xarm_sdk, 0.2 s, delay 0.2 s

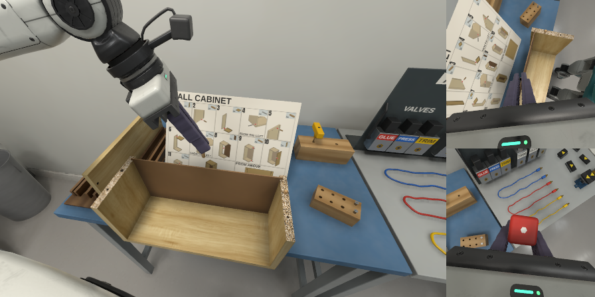R 480 -423 276, 43 -25 -87, -50 -86 0, 42. L 400 161 257, 24 -37 -90, -85 -53 0, 6. Base. Camera 149 27 503, 70 24 -68, 33 -94 0
right.set_servo_cartesian([479.7, -422.8, 276.0, 179.9, -30.1, -30.2])
right.set_gripper_position(277)
left.set_servo_cartesian([400.3, 161.3, 256.8, -179.7, -25.8, -57.8])
left.set_gripper_position(40)
base.move(0.0, 0.0, 0.0)

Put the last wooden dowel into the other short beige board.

right.set_servo_cartesian([479.2, -422.5, 277.1, 179.8, -30.2, -30.2])
right.set_gripper_position(211)
left.set_servo_cartesian([361.1, 273.5, 256.5, -180.0, -25.3, -56.2])
left.set_gripper_position(0)
